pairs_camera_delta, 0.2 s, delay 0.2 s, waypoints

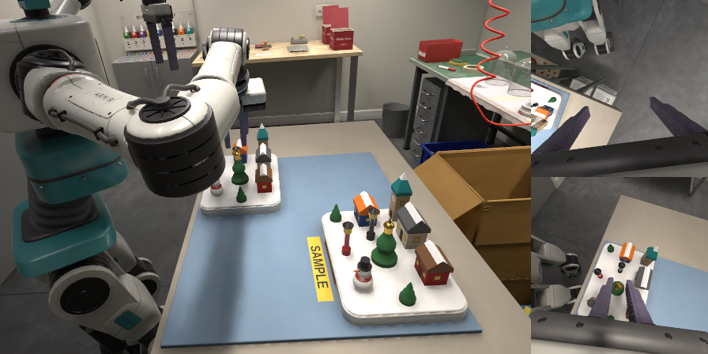R -71 -86 796, -3 52 85, 98 -15 12, 26. L -311 -359 1056, 6 86 51, -55 -39 74, 128. Base. Camera 473, -6 -86 -51

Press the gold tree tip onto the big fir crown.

R: position x=-9 y=-22 z=-28 rotation rx=-16.2 ry=+2.5 rz=-2.2 grip=+40 | L: position x=+0 y=+0 z=+1 rotation rx=-0.1 ry=+0.0 rz=+0.0 | base forward=+0 left=+0 turn_left=+0.1
